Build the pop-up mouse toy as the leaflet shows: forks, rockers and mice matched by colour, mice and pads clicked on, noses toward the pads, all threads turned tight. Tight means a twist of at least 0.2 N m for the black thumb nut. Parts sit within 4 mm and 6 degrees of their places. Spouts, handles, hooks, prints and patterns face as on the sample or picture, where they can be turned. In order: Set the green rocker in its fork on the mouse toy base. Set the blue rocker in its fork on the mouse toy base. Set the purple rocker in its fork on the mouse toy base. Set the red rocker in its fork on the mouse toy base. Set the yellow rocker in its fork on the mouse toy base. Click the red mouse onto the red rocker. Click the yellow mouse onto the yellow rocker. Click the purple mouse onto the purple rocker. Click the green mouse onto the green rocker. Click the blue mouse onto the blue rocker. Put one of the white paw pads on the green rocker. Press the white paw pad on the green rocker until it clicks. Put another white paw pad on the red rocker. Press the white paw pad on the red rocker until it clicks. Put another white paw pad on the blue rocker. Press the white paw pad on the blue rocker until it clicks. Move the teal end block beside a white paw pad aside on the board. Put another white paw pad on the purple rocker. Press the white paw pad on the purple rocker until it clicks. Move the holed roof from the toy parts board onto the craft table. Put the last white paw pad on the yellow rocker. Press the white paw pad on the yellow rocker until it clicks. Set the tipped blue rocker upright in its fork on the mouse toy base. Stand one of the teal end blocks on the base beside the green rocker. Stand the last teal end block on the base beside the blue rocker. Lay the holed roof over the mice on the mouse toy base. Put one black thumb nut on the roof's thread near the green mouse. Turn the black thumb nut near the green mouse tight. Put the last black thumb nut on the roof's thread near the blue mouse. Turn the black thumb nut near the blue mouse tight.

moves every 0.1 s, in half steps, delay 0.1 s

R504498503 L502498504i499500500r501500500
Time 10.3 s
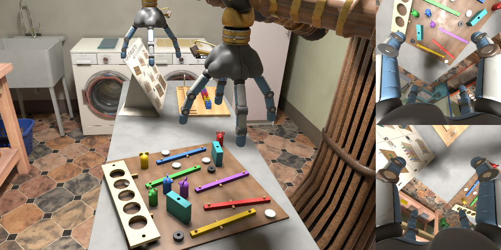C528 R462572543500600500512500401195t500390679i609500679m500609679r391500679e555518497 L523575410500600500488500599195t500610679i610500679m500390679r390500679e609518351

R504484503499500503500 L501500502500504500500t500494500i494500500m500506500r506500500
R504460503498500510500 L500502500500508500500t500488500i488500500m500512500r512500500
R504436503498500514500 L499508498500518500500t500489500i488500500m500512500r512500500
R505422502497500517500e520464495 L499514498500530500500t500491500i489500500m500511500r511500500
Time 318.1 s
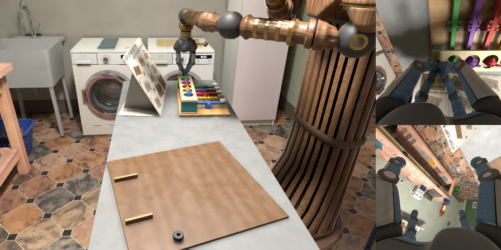C528 R447497567445582483525497403195t500390679i609500679m500609679r391500679e563492532 L496619646500600500574500433005t500513679i512500679m500488679r488500679e542543552

L502508499500560500500t500499500i500500501m500500501r499500500
Re493500503 L504508498500584500500i500500501m500500501e503506505
L504508498500594500500r499499501e501504502
L503508496500596500500e499506503
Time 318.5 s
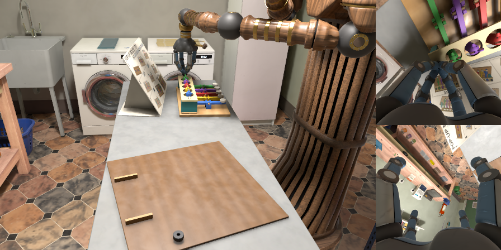C528 R447497567445582483525497403195t500390679i609500679m500609679r391500679e563491532 L496619646500600500532500405005t500513679i511500679m499489679r488501679e542543553

L503508496500596500500e500508504
Re493502503 L504508498498596501500e503508505
L504508498498596501500e503510507
L504508498500596500500e500510504
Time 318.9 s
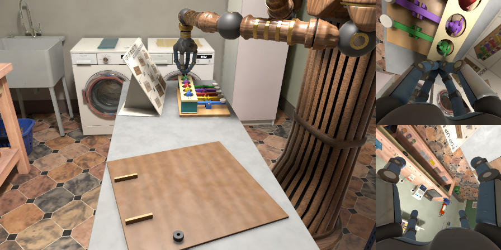C528 R447497567445582483525497403195t500390679i609500679m500609679r391500679e563491532 L496619646500600500461500408005t500513679i511500679m499489679r488501679e542543553

L504508498500596500500e500508504
L504508498500596500500r500498500e501508502
L504508498500594500500e501506502
L504508498500594500500i500499500e501508506
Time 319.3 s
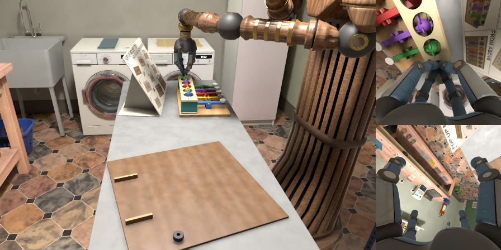C528 R447497567445582483525497403195t500390679i609500679m500609679r391500679e563491532 L496619646500600500409500458005t500513679i512500679m500489679r488501679e543544553

L504508498500596500500r500499500e502510504
L504508498500596500500e502512499
L504510498500596500500e502506499
L505510497500596500500
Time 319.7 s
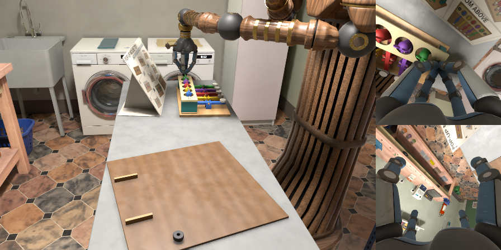C528 R447497567445582483525497403195t500390679i609500679m500609679r391500679e563491532 L496619646500600500404500529005t500513679i512500679m500489679r488501679e543544553

L505508497500584500500
L504508498500548500500
hold
hold
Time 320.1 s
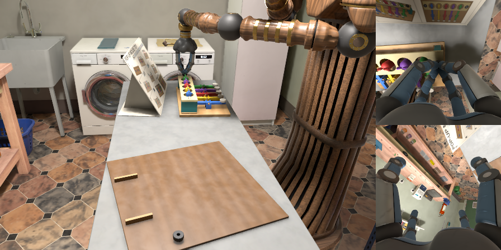C528 R447497567445582483525497403195t500390679i609500679m500609679r391500679e563491532 L496619646500600500429500570005t500513679i512500679m500489679r488501679e543544553

L505502497500484500500
L504494498500464500500
L504494498500440500500e499496498
L503496496501418502500
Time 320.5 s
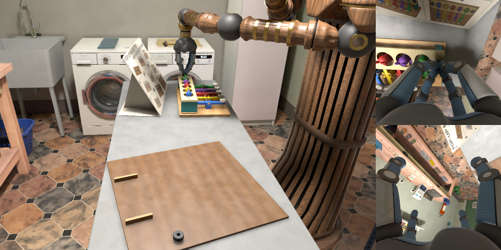C528 R447497568445582483525497403195t500390679i609500679m500609679r391500679e563491532 L496619646500600500417501555006t500513679i513500679m500488680r487500679e543545553

L503496496501408502500
Re493500503 L504498498502406499500m500501499e502500504
L504498498500408500500
L504498498500408500500
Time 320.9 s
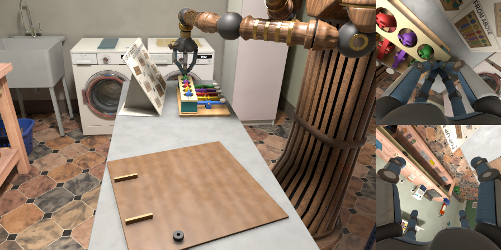C528 R447497567445582483525497403195t500390679i609500679m500609679r391500679e563491532 L496619646500600500401500489006t500513679i513500679m500487680r487500679e542544552

L504498498500406500500e502502504
L504498498500406500500
L504498498500408500500e502500504
L504500498500408500500
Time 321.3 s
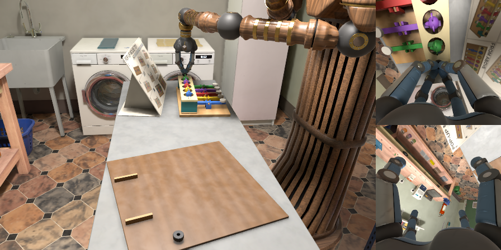C528 R447497567445582483525497403195t500390679i609500679m500609679r391500679e563491532 L496618646500600500433500426006t500513679i513500679m500487679r487500679e542544552

L502496499500408500500e502500504
L504498498500408500500
Re493504503 L503498496500406500500e502500504
L503498496500406500500
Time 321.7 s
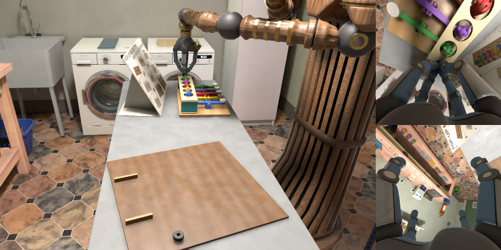C528 R447497567445582483525497403195t500390679i609500679m500609679r391500679e563491532 L496619646500600500498500400006t500513679i513500679m500487679r487500679e542543553

L501496497500408500500
Re495502503 L502498499500408500500e502498504
L504500498500406500500
L504496498500406500500
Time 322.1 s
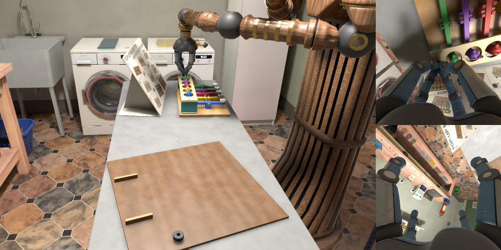C528 R447497567445582483525497403195t500390679i609500679m500609679r391500679e563491532 L496619646500600500564500423006t500513679i513500679m500487679r487500679e543543553

L504498498501408502500e501498502
L501498497501408502500
L501496497500408500500
L504498498500408500500e504502503
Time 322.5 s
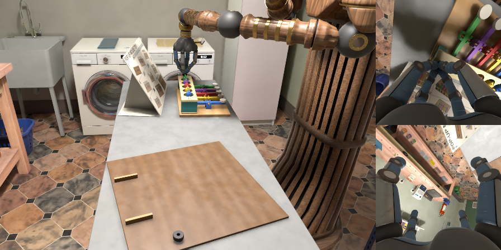C528 R447497567445582483525497403195t500390679i609500679m500609679r391500679e563491532 L496618646500600500597500476006t500513679i513500679m500487679r487500679e543542553

L504500498500416500500
L503506496500462500500
L504512498500516500500
L504510498501558502500e499508498
